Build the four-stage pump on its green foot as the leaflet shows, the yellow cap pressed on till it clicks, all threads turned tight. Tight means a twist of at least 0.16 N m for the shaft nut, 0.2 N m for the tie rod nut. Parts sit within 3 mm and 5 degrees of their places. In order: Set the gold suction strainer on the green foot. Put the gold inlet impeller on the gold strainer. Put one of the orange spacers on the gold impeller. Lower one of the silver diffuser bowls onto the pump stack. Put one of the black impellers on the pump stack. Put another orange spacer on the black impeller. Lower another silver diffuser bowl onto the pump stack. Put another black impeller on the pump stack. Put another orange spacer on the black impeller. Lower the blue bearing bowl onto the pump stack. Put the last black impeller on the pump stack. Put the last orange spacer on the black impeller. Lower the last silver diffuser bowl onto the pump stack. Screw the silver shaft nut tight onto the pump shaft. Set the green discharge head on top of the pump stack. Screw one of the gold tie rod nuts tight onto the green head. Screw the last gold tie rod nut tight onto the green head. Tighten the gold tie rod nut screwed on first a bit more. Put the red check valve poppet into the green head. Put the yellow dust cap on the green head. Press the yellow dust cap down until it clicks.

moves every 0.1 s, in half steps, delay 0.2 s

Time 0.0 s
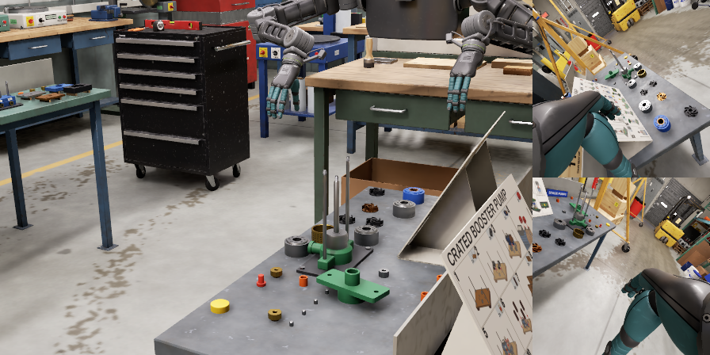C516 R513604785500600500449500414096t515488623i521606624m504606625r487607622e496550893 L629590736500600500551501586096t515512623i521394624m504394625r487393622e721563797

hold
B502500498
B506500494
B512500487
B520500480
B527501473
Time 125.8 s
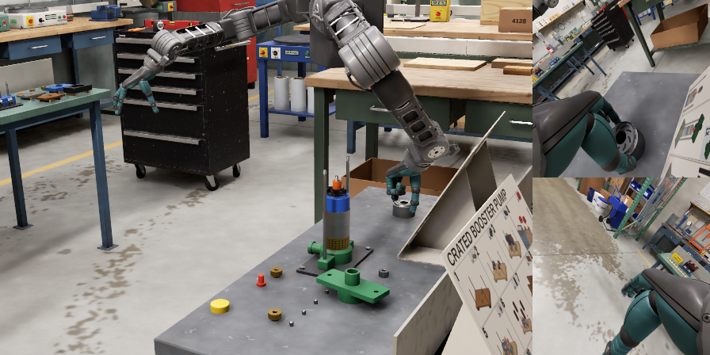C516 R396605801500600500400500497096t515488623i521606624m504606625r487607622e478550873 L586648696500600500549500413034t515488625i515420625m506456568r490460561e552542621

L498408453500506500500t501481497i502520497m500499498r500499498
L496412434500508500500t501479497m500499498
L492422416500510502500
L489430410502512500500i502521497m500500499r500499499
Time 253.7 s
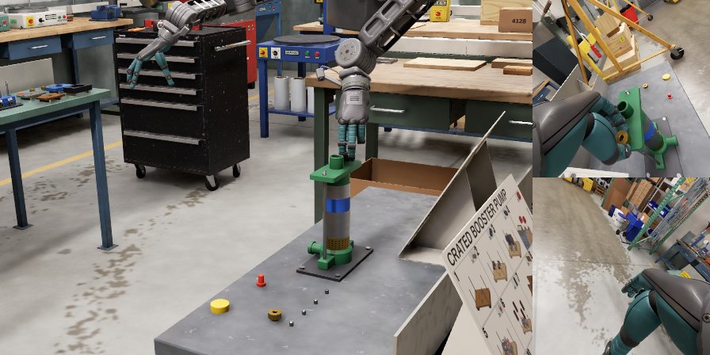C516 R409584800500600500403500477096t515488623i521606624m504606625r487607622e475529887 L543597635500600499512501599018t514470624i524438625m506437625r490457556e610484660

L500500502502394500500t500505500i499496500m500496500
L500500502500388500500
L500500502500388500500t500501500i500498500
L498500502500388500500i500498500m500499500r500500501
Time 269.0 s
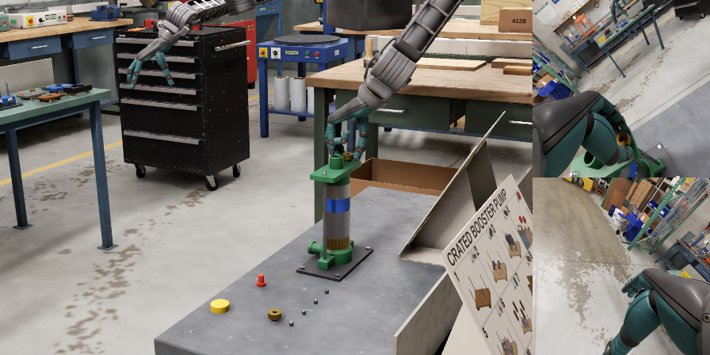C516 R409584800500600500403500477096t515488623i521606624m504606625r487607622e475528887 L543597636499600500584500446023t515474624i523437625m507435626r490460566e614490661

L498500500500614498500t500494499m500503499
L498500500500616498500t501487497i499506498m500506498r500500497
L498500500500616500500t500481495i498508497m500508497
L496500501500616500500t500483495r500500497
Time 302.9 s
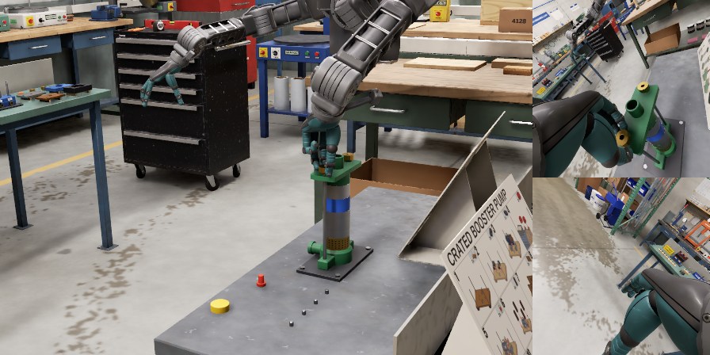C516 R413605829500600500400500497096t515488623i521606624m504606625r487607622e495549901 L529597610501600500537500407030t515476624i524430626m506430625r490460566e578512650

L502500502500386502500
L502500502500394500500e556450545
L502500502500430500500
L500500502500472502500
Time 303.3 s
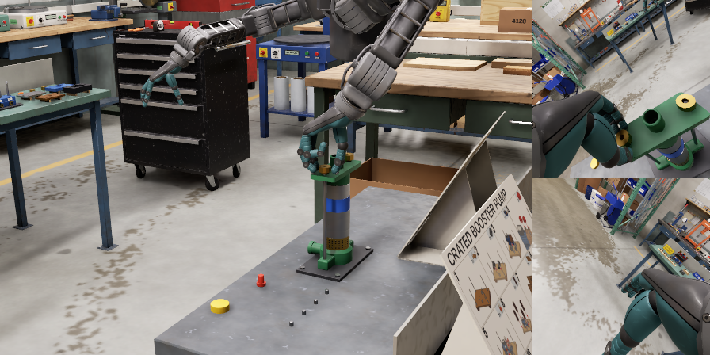C516 R413605830500600500400500497096t515488623i521606624m504606625r487607622e495549901 L529597610500600500593500462030t515476624i524430626m506430625r490460566e591502657

hold
hold
hold
hold
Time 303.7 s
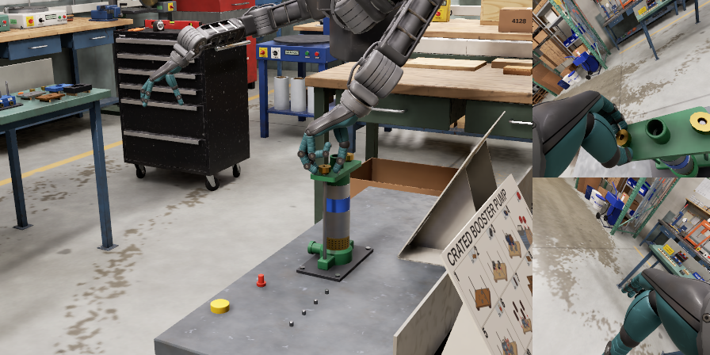C516 R413605829500600500400500497096t515488623i521606624m504606625r487607622e495549901 L529597610500600500598500483030t515476624i524430626m506430625r490460566e596498661

L498500500500502500500t500496500i500506500m500505500
L498500500500504500500
L498500500500506500500t500496500i500506500m500505500
L500500500500510500500t500497500i500506500m500505500
L500500500500526500500t500501500i500502500m500505500
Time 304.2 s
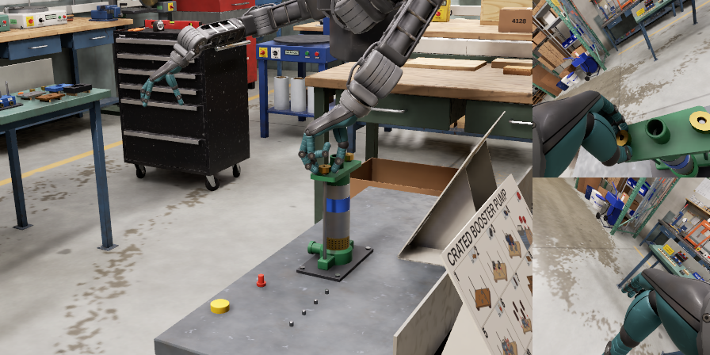C516 R413605830500600500400500497096t515488623i521606624m504606625r487607622e495549901 L529597610500600500598501481023t515473624i524435626m506435625r490460566e596498661

L500500500500548500500t500498499i500503499m500501499
L500500500500576500500t501492498i499505498m500503498r500500498
L502500500498598500500t501488497i499506498m500504498r500500497
L500500500498608500500i499506498r500500497
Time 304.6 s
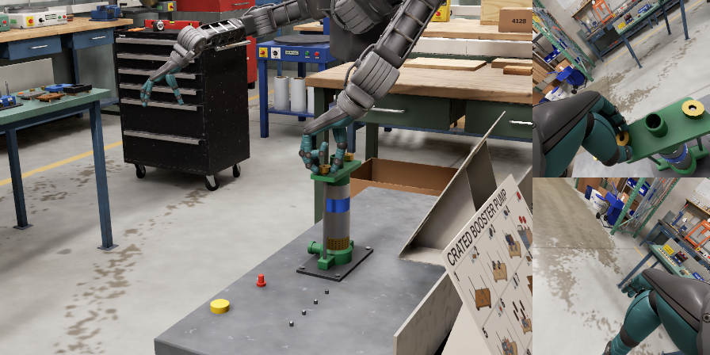C516 R413605830500600500400500497096t515488623i521606624m504606625r487607622e495549901 L528597610499600500591501458021t515473624i524437626m506437625r490460566e593501658

L500500500500608498500i499507498r500500497
L500500500500608498500t500489497m500505498r500500497
L500500500500610498500t500487497i499508498m500506498r500500497e443542477
L500500500500610498500t500486496i498509497m499506497r500500497
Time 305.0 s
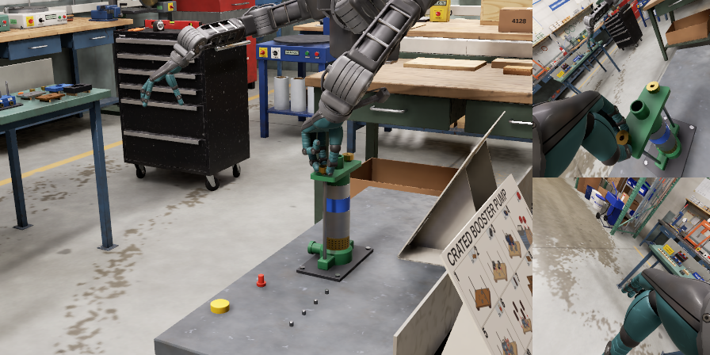C516 R413605830500600500400500497096t515488623i521606624m504606625r487607622e495549901 L528597610499600500538500407019t516471624i524438626m506437625r490460562e581509651

L500500500500610498500t501485496m499507497r500499497
L500500500500610500500
L498500500500610500500m500506498r500499498
L500500502498610500500
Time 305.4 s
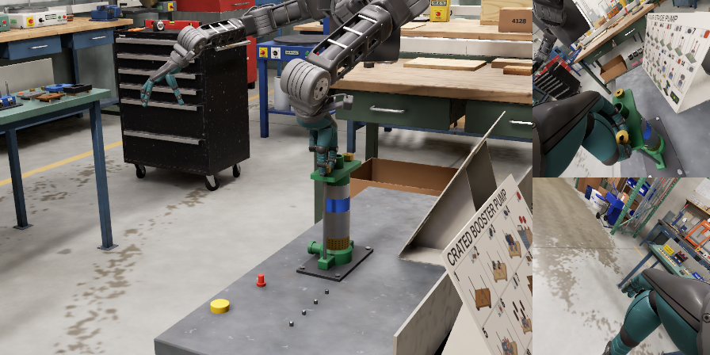C516 R413605830500600500400500497096t515488623i521606624m504606625r487607622e495549901 L529597610500600500462500408018t515471624i524438625m506438625r490459558e571516648

L500500502498608500500e510488502
L500500502500608500500r500499499
L500500500500610500500
L500500500500610500500
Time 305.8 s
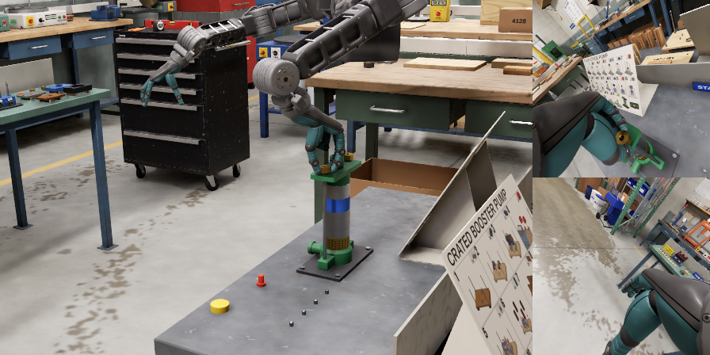C516 R413605829500600500400500497096t515488623i521606624m504606625r487607622e495549901 L529597610500600500408500460018t515471624i524438625m506438625r490459557e571515648

L500500502500610500500e539456519
L500500502500610500500
L500500500500610500500
L500500500500608500500e550446533
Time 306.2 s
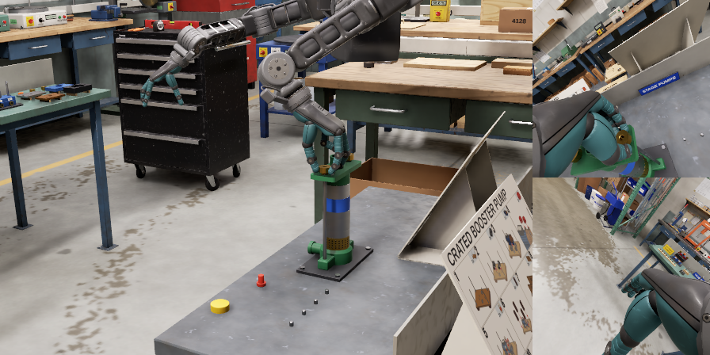C516 R413605829500600500400500497096t515488623i521606624m504606625r487607622e495549901 L529597610500600500407500536018t516471624i524438626m506438625r490458556e577508651

L502500500500608500500
L502500500500608502500
L502500500500610500500t500486496r500499500e549452546
L500500500500610500500
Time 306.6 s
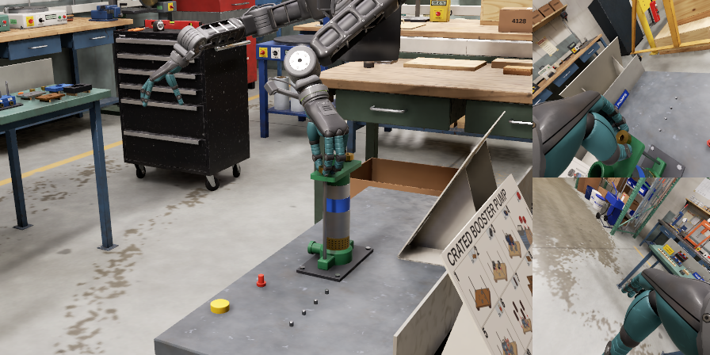C516 R413605830500600500400500497096t515488623i521606624m504606625r487607622e495549901 L529597610500600500458500591018t516471624i524438625m506438625r490458556e586497657

L502500500500602500500
L502500500500566502500
L502500500
hold
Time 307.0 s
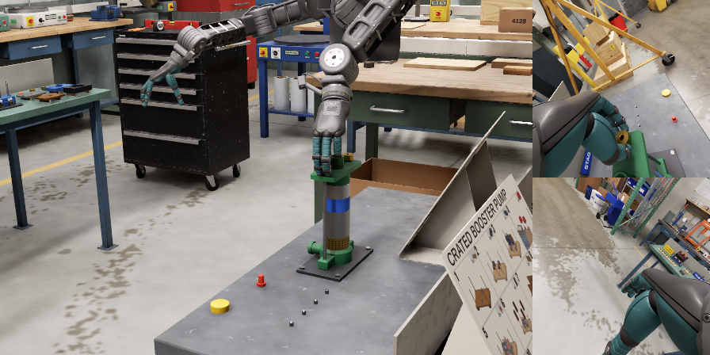C516 R413605829500600500400500497096t515488623i521606624m504606625r487607622e495549901 L529597610500600499530500596018t515470624i524437626m506437625r490457556e595488665

L502500500502498500500
hold
hold
L500500500500494500500t500490498i499508498m500506498
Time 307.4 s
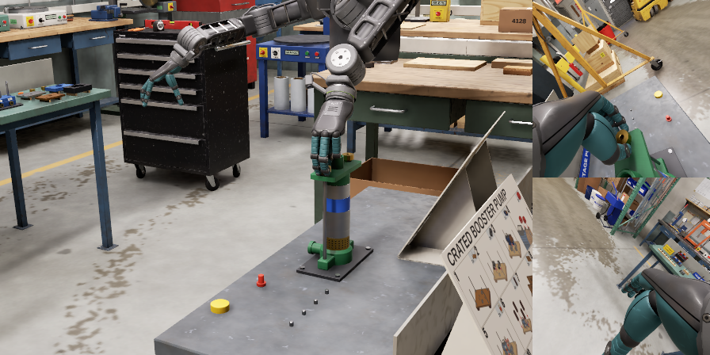C516 R413605829500600500400500497096t515488623i521606624m504606625r487607622e495549901 L529597610500600500535500594018t515470624i524437626m506437625r490457556e595487666

L500500500500484500500t500497499i500503499m500502499
L500500500502448500500t500501500i500499500m500499500
L500500498502408500500t500503500i500497500m500497500e480534469
L498500498500386500500t500505500i499495500m500496500
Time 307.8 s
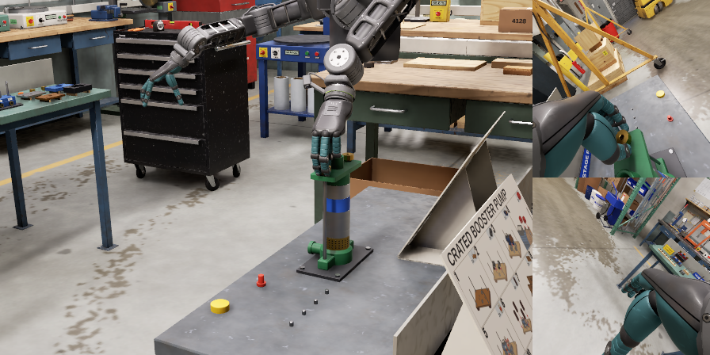C516 R413605829500600500400500497096t515488623i521606624m504606625r487607622e495549901 L529597611500600500529500596019t515470624i524436626m506436626r490457556e595487666

L498500498500384500500
L500500500500384500500t500502500i500497500m500497500r500501502e447556454
L500500500500382498500r500501505
L500500500500382498500r500501505
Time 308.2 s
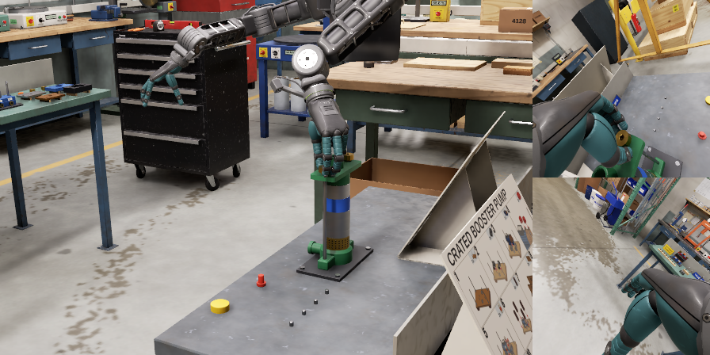C516 R413605830500600500400500497096t515488623i521606624m504606625r487607622e495549901 L528597610499600500455499589029t514475624i523431626m506432626r490457556e589495659

L500500500500384498500r500501505
L500502500500384500500r500501505e453560471
L500502500500386500500r500501504
L500500500500386500500
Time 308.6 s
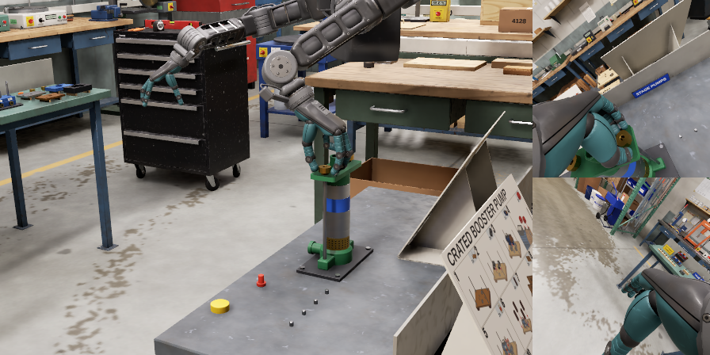C516 R413605829500600500400500497096t515488623i521606624m504606625r487607622e495549901 L529597610500600500404500528030t514475624i524430626m506431626r490459562e578506651

L500500498500386500500
L500500498500386500500
L500500500502386500500
L500500502502386500500
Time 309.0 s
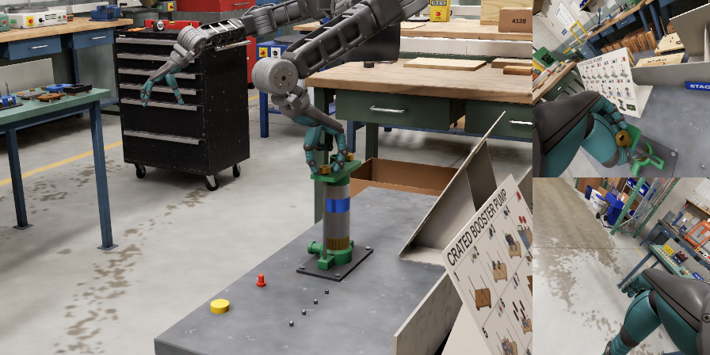C516 R413605830500600500400500497096t515488623i521606624m504606625r487607622e495549901 L529597610500600499414499450030t514475624i524430626m506431626r490459566e571515648

L499502504500386500500m500498500e518502502
L502502500500386500500
L502500498500386500500
L502498498500386500500
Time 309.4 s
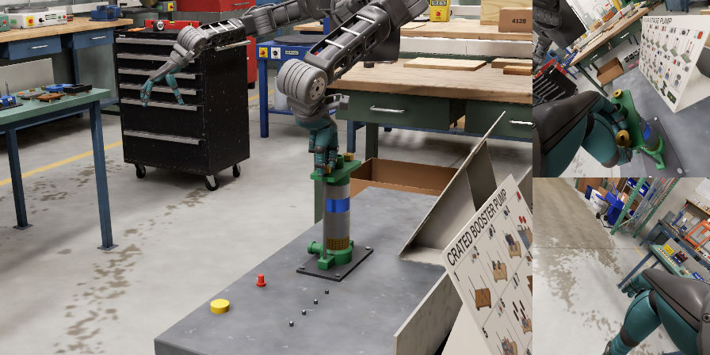C516 R413605830500600500400500497096t515488623i521606624m504606625r487607622e495549901 L528597610500600500476500403030t514475624i524430626m506431625r490459566e571517648

L502500500500386502500
L502500502500386502500
L502500502500386500500e573452540
L502500502500386500500
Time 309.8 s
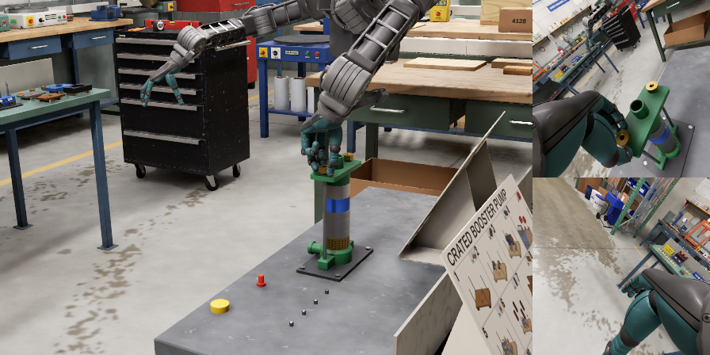C516 R413605829500600500400500497096t515488623i521606624m504606625r487607622e495549901 L529597610500600500554500416030t514475624i524430626m506431625r490459566e581510651

L502500502500394502500
L502500502500430502500
hold
hold
